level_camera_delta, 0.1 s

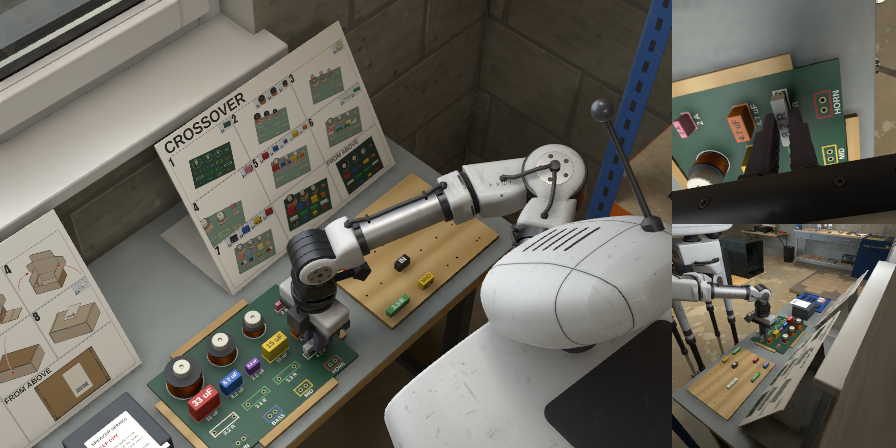R -32 1379 883, 0 100 1, 70 1 -71, 11. Base. Camera 2180, 0 77 63, 100 0 0

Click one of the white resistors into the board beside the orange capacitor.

R501503499500500500489
